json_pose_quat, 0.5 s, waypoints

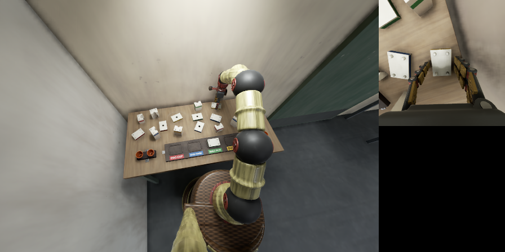R 757 -9 862, 0 0 -100, 99 -12 0, 71. Camera 47 195 1721, 49 2 -87, 5 -100 0
{"arm": {"position": [0.757, -0.009, 0.862], "rotation": [0.000, -0.747, -0.665, -0.001], "gripper": 0.071}}

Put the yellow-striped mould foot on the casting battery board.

{"arm": {"position": [0.756, -0.009, 0.852], "rotation": [0.000, -0.747, -0.665, 0.000], "gripper": 0.049}}
